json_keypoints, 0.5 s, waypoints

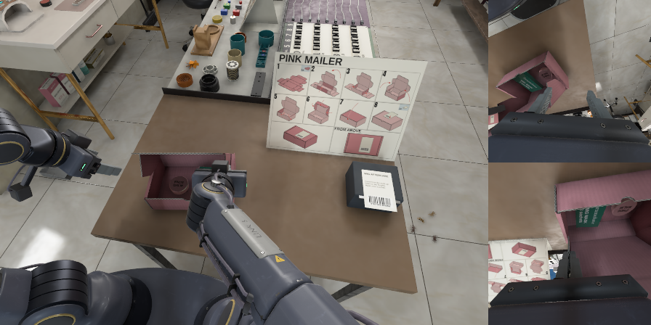R 385 -88 141, 76 9 -65, -11 99 2, 2. L 331 185 197, 43 -10 -90, 40 91 9, 68. Base. Camera 49 -205 677, 56 12 -82, 16 -99 -3
{"right": {"points": [294.6, -99.1, 218.8, 386.4, -98.8, 140.8, 384.1, -77.2, 141.2]}, "left": {"points": [279.5, 196.4, 304.6, 348.6, 225.0, 200.9, 313.2, 144.6, 192.7]}, "base": [0.0, 0.0, 0.000]}

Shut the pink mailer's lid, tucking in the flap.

{"right": {"points": [295.8, -99.8, 218.5, 386.3, -99.3, 139.1, 384.3, -79.4, 139.4]}, "left": {"points": [323.8, 182.9, 325.1, 383.3, 195.0, 209.8, 295.5, 144.9, 203.7]}, "base": [0.1, 0.4, 0.000]}
